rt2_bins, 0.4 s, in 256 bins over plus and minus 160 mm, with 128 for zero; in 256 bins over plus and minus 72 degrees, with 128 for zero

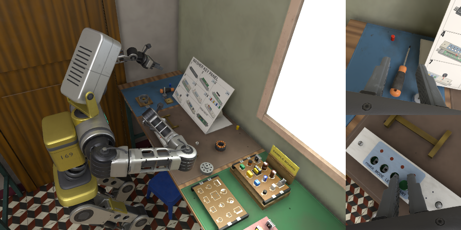R 382 92 52, 35 43 -83, 77 -64 -1, 14. L 559 458 200, 81 1 -59, 1 -100 -1, 40. Base. Camera 27 -795 932, 34 69 -64, 90 -45 0

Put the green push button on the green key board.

0 128 128 126 128 129 128 230 128 128 128 128 128 128 163 128 128 128
